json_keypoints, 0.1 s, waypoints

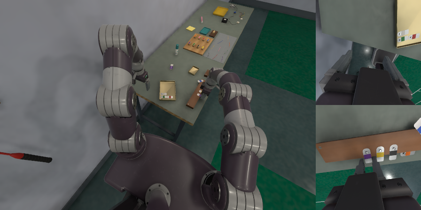R 591 -38 28, 2 0 -100, 100 -6 2, 25. L 418 362 118, 0 0 -100, 0 -100 0, 94. Camera 4 31 745, 45 23 -86, 45 -89 0
{"right": {"points": [588.7, -38.5, 148.1, 568.4, -37.1, 27.7, 613.8, -39.8, 28.6]}, "left": {"points": [418.3, 362.3, 238.0, 418.0, 305.1, 118.1, 418.0, 419.1, 117.9]}}

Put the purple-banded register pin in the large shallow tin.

{"right": {"points": [588.7, -38.4, 148.5, 573.4, -37.5, 28.2, 608.8, -39.4, 28.9]}, "left": {"points": [417.7, 362.0, 238.0, 417.6, 304.9, 118.0, 417.6, 418.9, 117.9]}}
